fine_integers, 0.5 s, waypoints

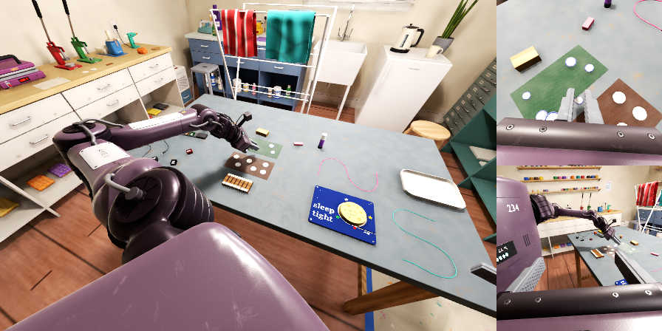R 339 -71 282, -28 96 -7, 96 28 1, 110. L 450 553 57, 71 -4 -71, -19 -97 -13, 15. Camera 98 69 552, 38 58 -72, 84 -55 0
33946,-7058,28179,-10358,-13944,-9814,11000,44972,55310,5708,-28338,3594,-11829,1463

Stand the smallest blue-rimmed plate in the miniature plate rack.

33938,-7048,28180,-10353,-13950,-9829,11000,35295,50338,6989,-28910,9597,-5286,1329
